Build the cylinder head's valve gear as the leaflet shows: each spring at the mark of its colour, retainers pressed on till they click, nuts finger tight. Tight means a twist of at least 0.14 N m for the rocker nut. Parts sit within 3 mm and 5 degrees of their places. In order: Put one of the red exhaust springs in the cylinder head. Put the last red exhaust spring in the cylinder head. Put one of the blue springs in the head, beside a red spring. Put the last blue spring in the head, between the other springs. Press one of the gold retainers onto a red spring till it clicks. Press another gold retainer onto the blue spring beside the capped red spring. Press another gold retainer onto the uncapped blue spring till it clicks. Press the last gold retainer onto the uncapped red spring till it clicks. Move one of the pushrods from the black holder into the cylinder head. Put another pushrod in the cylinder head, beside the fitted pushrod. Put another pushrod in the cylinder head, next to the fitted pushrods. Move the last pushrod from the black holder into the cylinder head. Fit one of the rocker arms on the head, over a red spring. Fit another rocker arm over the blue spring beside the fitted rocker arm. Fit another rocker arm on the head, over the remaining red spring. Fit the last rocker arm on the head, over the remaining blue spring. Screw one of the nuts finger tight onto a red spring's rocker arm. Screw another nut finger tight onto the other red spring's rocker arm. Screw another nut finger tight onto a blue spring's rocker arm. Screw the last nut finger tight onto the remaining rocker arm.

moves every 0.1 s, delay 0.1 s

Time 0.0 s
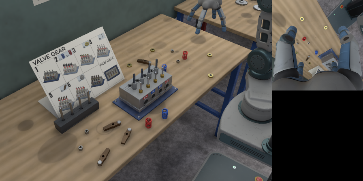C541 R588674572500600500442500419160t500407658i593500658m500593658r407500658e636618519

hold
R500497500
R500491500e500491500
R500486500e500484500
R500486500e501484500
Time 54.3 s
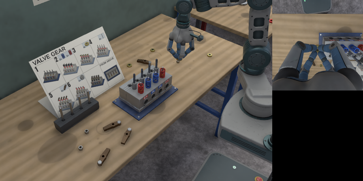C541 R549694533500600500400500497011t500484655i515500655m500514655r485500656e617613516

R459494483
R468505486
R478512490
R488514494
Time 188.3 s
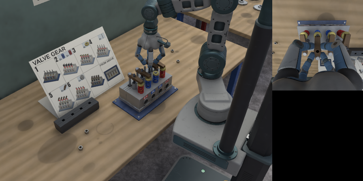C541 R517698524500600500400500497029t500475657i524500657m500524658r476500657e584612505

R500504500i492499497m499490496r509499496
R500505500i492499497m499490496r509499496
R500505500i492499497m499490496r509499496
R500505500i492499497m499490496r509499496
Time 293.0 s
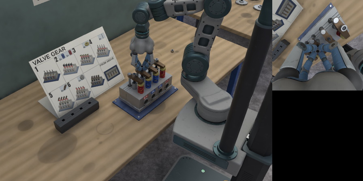C541 R508697514500600500575500434012t500485657i517500657m500516657r483500657e576612499

R500505500
R500504500
hold
hold
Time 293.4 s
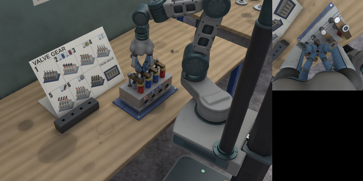C541 R508698514500600500575500434012t500485657i517500657m500516657r483500657e575612499

R500501500500513501500t500508496i488500494m500487493r514500493
R500500501500528501500i487500494
R500500501500542500500
R500501500500552499500m500486493r514500492
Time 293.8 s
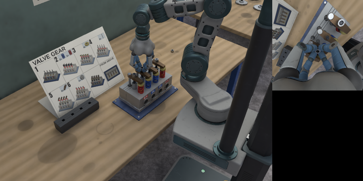C541 R508698514499600500554500416012t500485657i517500657m500516657r483500657e576613498

R500500500500556500500
R500500500500556500500
R500501500500556500500
R500501500500557500500
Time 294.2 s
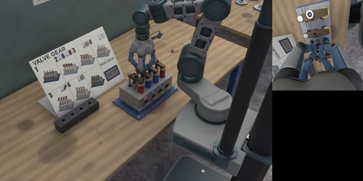C541 R508698514500600500464500407012t500485657i517500657m500516657r484500656e574613493

R500500500500557500500
R500500500499557500500
R500500500499557500500
R500500500500556500500
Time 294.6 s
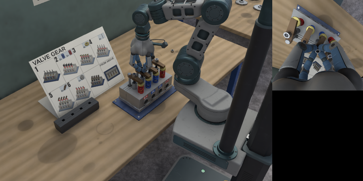C541 R508698514500600500410500457012t500485657i517500657m500516657r484500656e573614489

R500500500500556500500
R500500500500556500500
R500500500500556500500
R499500500500557500500
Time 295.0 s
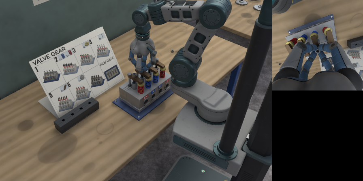C541 R508698514500600500408500539012t500485657i517500657m500516657r484500656e571615483

R499500500500557500500
R499500500500556500500
R499500500500556500500
R499501500500557500500
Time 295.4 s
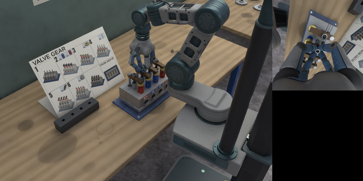C541 R508698514500600500469500595012t500485657i517500657m500516657r483500656e567615476

R499500500500557500500
R499500500500556500500e490499489
R499501500500556500500
R499500501500557500500
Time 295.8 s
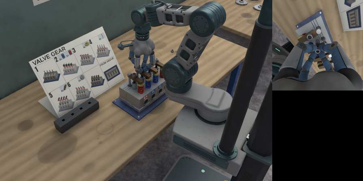C541 R508699514500600500551500586012t500485657i517500657m500516657r483500656e562615470

R499500500500557500500
R500501501500556500500
R500500501501556500500
R500500500501555500500
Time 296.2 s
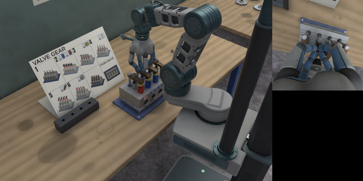C541 R508699514500600500598500518012t500485657i517500657m500516657r483500656e556614465

R500500500500547500500
R500500501500536500500
R500500501500521500500
hold
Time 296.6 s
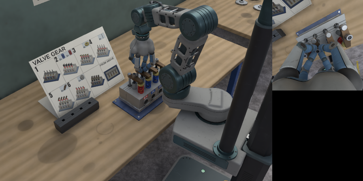C541 R508699514500600500589500454012t500485657i517500657m500516657r483500656e552613461

hold
hold
R500500500500497500500t500504498i493500497m500493497r507500497
R500500500500492500500t500500499i499500500m500499500r499500500
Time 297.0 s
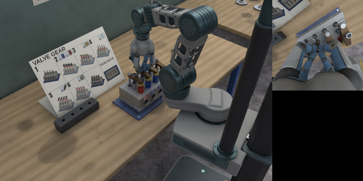C541 R508699514500600500589500454012t500485657i517500657m500516657r483500656e552613461

R500501500500482500500t500498500i502500500m500502500r498500500
R500501500500472500500t500496500i504500500m500504500r496500500
R500500500500459500500e509502509
R500500500500448500500
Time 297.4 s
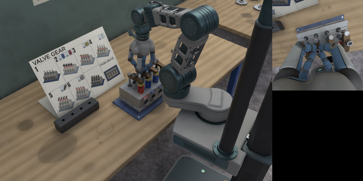C541 R508699514500600500600500495019t500481657i520500657m500520657r480500657e555614463

R500500501500444500500i501500500r501500500
R500500500500443500500t500498500m500501500r501500500
R500500500500443500500r500500501
R501500500500443500500i501500500m500501500r499500500
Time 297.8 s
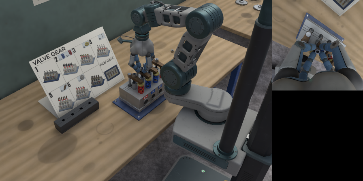C541 R508699514500600500577500564022t500480657i521500657m500521657r480500657e558614466

R500500500500443500500m500501500r498500500
R500500500500443500500r499500500
R500500500500443500500e513501518
R500499500499443500500t500499500
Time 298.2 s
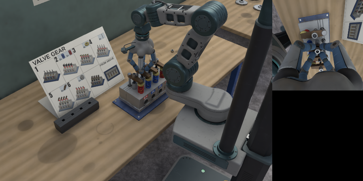C541 R508699514500600501501499600024t500479657i522500657m500521657r478500657e563615471

R501499500499443500500
R500500500500443500500
R500500500500443500500
R500500501500443500500
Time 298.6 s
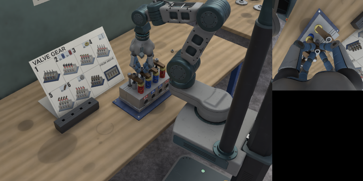C541 R508699514500600500425500566025t500478657i522500657m500522657r478500657e569615479

R500500501500443500500
R500500500500443500500
R500500500500443500500
R500500500500443500500
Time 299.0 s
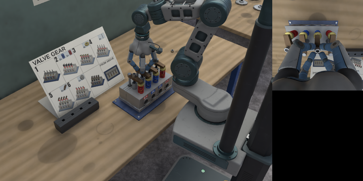C541 R508699514500600500403500475025t500478657i522500657m500522657r478500657e572614488

R500500500500443500500
R500500500500443500500
R500500500500443500500
R500499500500443500500
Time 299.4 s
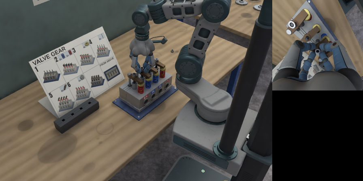C541 R508699514500600500447500415025t500478657i522500657m500522657r478500657e574613492

R500499500500443500500
R500500500500443500500
R500500500500443501500
R500500500500444501500
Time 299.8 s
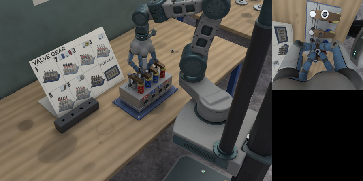C541 R508699514500600500530500405025t500478657i522500657m500522657r478500657e575613497

R501500500500452500500
R500500500500463500500
R500500500500480500500
R500500500500494500500
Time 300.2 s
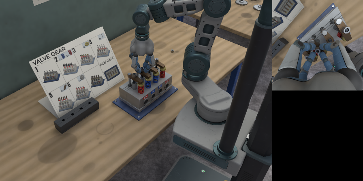C541 R508698514500600500581500442025t500478657i522500657m500522657r478500657e575612500

hold
R500500500500500500500
hold
R500500500500501500500t500504500i496500500m500496500r504500500
R500500500500504500500
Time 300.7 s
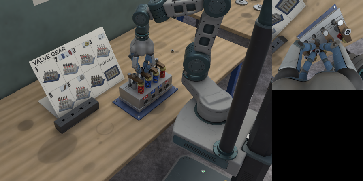C541 R508699514500600500582500443024t500478657i521500657m500521657r479500657e575612500

R500500500500508500500i496500500m500496500r504500500
R500500500500517500500t500504500i496500500m500495500r505500500
R500500500500527500500i496500500
R500500500500541500500t500499500i496500500m500501500r502500500
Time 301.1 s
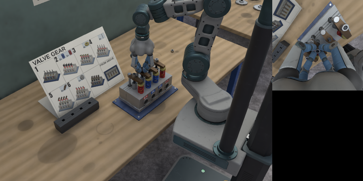C541 R508699514500600500565500424016t500482657i517500657m500518658r483500658e575612499

R500500500500552500500t500501499i498500499m500496498r503500498
R500501500500556500500t500505497i492500496m500490495r509500495
R500500500500557500500t500509496i487500493m500484492r514500493
R500500500500557500500t500510496i486500492m500484492r515500492
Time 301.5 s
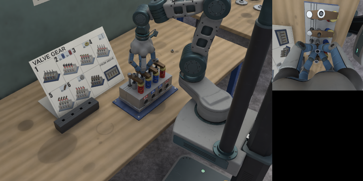C541 R508699514500600500490500401015t500483657i516500657m500517657r484500657e575613496

R500500500500557500500t500509496
R500500500500557500500
R499500500500557500500
R500499500500558500500
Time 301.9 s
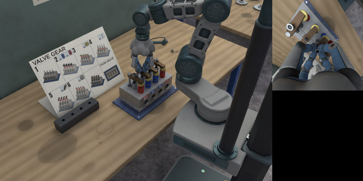C541 R508699514499600500425500434014t500484657i516500657m500517657r484500657e574614492

R500499500499558500500
R500500500499557500500
R500500500500557500500
R500500500500557499500
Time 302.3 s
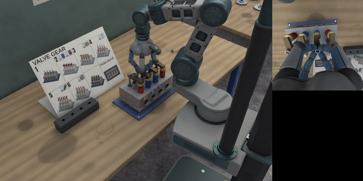C541 R508699514500600500403500526014t500484657i516500657m500517657r484500657e571614485

R500499500500557500500
R500499500500557500500
R500500500500557500500
R500500500500557500500
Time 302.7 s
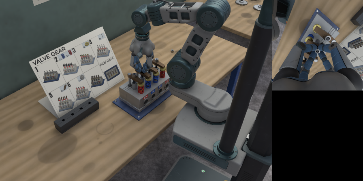C541 R508699514500600500457500590014t500484657i516500657m500516657r484500657e567615478

R500499500500557500500
R500500500500557500500
R500500500500557500500
R500499500500557500500
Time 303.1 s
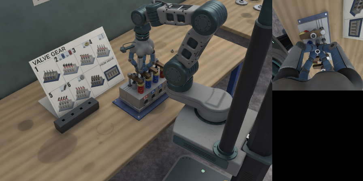C541 R508699514500600500540500591014t500484657i516500657m500517657r484500657e562615471

R500499500500557500500
R500500500501557500500
R500500500501557500500
R500499500500557500500
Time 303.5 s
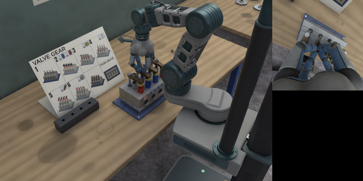C541 R508699514500600500592500539014t500484657i516500657m500517657r484500657e558614466

R500499500500556500500
R500500500500548500500
R500500500500537500500
R500499500500520500500
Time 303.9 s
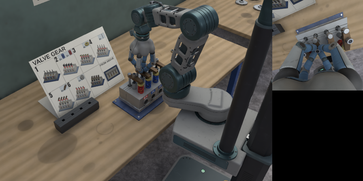C541 R508699514500600500593500464014t500484657i516500657m500517657r484500657e553613462

hold
R500500500500501500500
hold
hold
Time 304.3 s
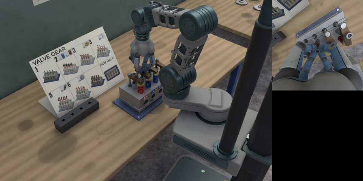C541 R508699514500600500588500453014t500484657i516500657m500517657r484500657e552613461

R500499500500496500500t500506497i490500495m500488494r510500495
R500499500500492500500t500502499i497500498m500496498r504500498
R500500500501483500500t500499500i501500500m500501500r499500500
R500500500501472500500t500497500i503500500m500503500r497500500
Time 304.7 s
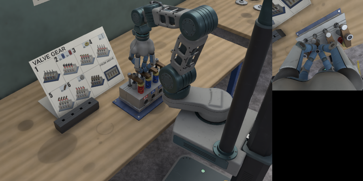C541 R508699514500600500594500466016t500483657i517500657m500518658r484500657e553613461

R500500500500458500500t500497500i503500500m500503500r497500500
R500500501500448500500r497500500e511502511
R500500500500444500500
R500500500500443500500i501500500m500502500r498500500
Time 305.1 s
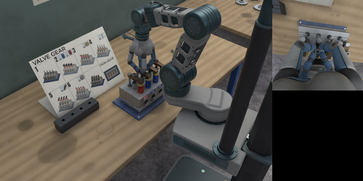C541 R508699514500600500593500537022t500480657i519500657m500520658r480500657e557614465

R500500500500443500500i501500500
R500500501500443500500t500499500i502500500
R500499501500443500500r499500500
R500499500500443500500
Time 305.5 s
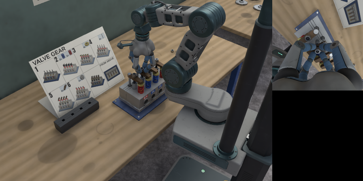C541 R508699514500600500543500590024t500479657i521500657m500522658r479500657e561615469

R500500500500443500500t500499501e513501518
R501500500500443500500
R501500500500443499500r499500500
R500500500500443499500
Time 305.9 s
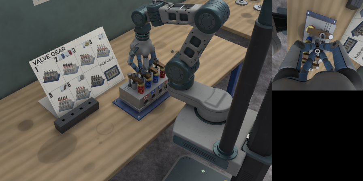C541 R508699514500600501459499591025t500478658i521500657m500522658r479500657e567615476

R499500500499442500500
R500500500499442500500
R500500500500443500500
R500500500500443500500
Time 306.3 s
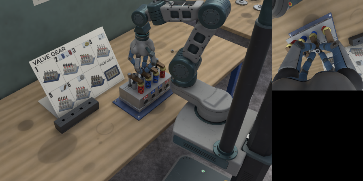C541 R508699514500600500404500527025t500478658i521500657m500522658r478500657e570615483

R500500501500443500500
R500500501500443500500
R500500500500443500500
R500500499500443500500
